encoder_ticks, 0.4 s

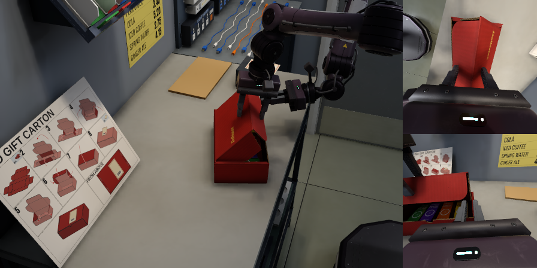R joints 100 -5 -143 92 -4 -69 -32, 601 91 123, 94 30 -17, 31 -95 0, 14. L joints 114 31 -125 78 -68 17 64, 609 243 166, 14 4 -99, 94 31 14, 54. Torso joints 764. Base. Camera 393 1298 891, 26 -76 -60, -95 -32 -1
3186,1986,417,3099,2008,1261,1680,14,3343,2404,629,2931,1269,2242,2772,54,764,0,0,2048

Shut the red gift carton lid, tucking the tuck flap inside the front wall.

3218,2049,437,3119,1978,1357,1674,14,3325,2387,624,2897,1272,2256,2755,53,764,0,0,2048
